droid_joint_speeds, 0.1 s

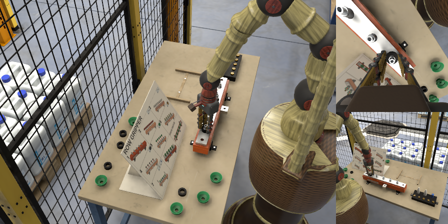R joints -19 2 43 114 0 20 130, 393 128 932, 1 0 -100, -94 34 -1, 33. Torso joints 303. Base. Camera -142 1054 2136, 44 -54 -72, -79 -61 -2

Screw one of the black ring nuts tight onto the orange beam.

[0.00, 0.00, 0.00, -0.01, -0.02, 0.01, 0.34, 0.83, 0.000, 0.000, 0.000, 0.00]
